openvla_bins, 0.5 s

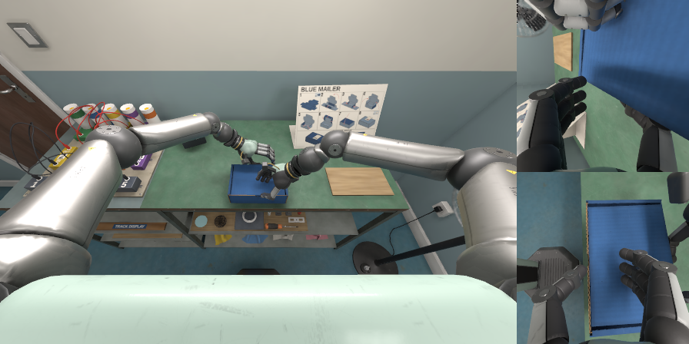R 21 58 673, -58 41 70, 0 -86 51, 49, tips 0 -34 144, 23 33 146, 0 33 146, -23 35 145. L 38 -44 773, 76 47 45, -65 48 59, 50, tips 0 35 146, 23 -33 147, 0 -33 146, -23 -33 146. Base. Head 0 54. Camera 681, 0 -58 -81

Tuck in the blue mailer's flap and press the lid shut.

135 108 110 131 127 124 72 128 135 128 128 120 128 128 121 128 128 124 129 126 117 130 128 127 127 98 128 127 127 128 129 128 128 128 128 128 129 128 128 128 128 128 128
